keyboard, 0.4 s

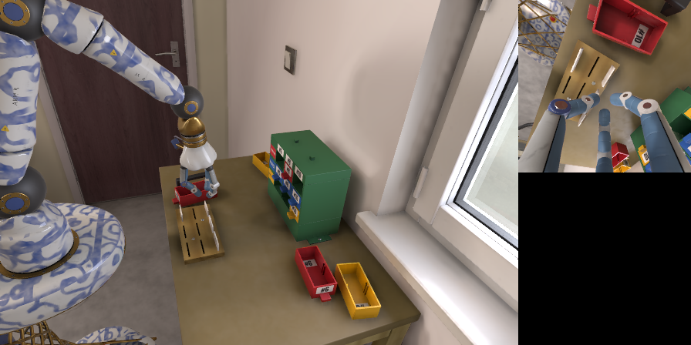R -127 511 712, 10 99 5, 94 -11 31, 19, tips 0 -17 146, 15 9 146, -15 9 146. Base. Camera 619, 2 53 85, 100 -4 0

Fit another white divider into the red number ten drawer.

> a58 f38 w1 k2 j4 x1
